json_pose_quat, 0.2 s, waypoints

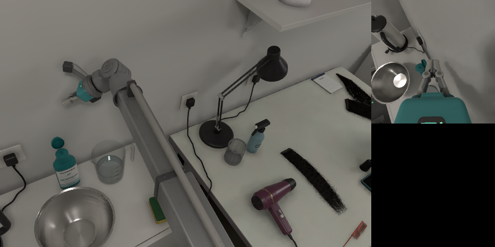R 76 -1066 363, 71 -36 -61, -45 -89 -1, 0. Camera 212 -346 1061, -45 -51 -74, -83 54 13
{"arm": {"position": [0.076, -1.066, 0.363], "rotation": [0.100, 0.872, -0.210, 0.432], "gripper": 0.000}}

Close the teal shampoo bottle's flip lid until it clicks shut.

{"arm": {"position": [0.076, -1.066, 0.313], "rotation": [0.102, 0.871, -0.208, 0.433]}}
